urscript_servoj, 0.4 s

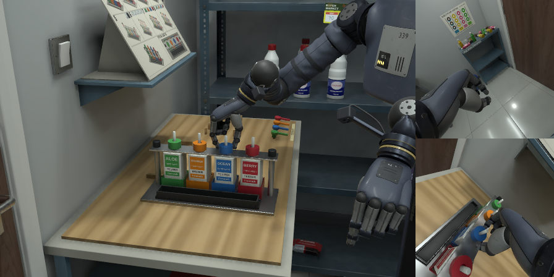R joints 38 28 -48 115 13 -106 69, 518 -153 159, 0 0 -100, 93 -38 0, 18, tips 14 22 125, 16 66 126, 7 45 69, -10 41 63, -21 41 56. L joints 78 81 -94 124 31 -71 107, 499 410 203, 25 -5 -97, -69 -71 -14, 0, tips 15 -37 124, 17 -57 126, 6 -44 74, -10 -40 66, -21 -39 60. Torso joints 782. Base. Camera 914 931 610, -28 -89 -35, -95 31 -1
servoj([0.6563, 0.4940, -0.8306, 2.0133, 0.2187, -1.8438, 1.2018]) # right
rq_move(206) # right
set_thumb([0.014, 0.022, 0.125]) # right
set_index([0.016, 0.066, 0.126]) # right
set_middle([0.007, 0.045, 0.069]) # right
set_ring([-0.010, 0.041, 0.063]) # right
set_little([-0.021, 0.041, 0.056]) # right
servoj([1.3542, 1.4201, -1.6476, 2.1569, 0.5432, -1.2446, 1.8610]) # left
rq_move(255) # left
set_thumb([0.015, -0.037, 0.124]) # left
set_index([0.017, -0.057, 0.126]) # left
set_middle([0.006, -0.044, 0.074]) # left
set_ring([-0.010, -0.040, 0.066]) # left
set_little([-0.021, -0.039, 0.060]) # left
set_torso([0.782])
set_base([0.000, 0.000, 0.0000])

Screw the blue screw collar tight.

servoj([0.6568, 0.4931, -0.8304, 2.0117, 0.2173, -1.8430, 1.2030]) # right
rq_move(184) # right
set_thumb([0.011, 0.017, 0.125]) # right
set_index([0.019, 0.072, 0.126]) # right
servoj([1.3542, 1.4204, -1.6475, 2.1577, 0.5429, -1.2452, 1.8613]) # left
set_little([-0.021, -0.039, 0.059]) # left
set_base([0.000, 0.000, 0.0002])
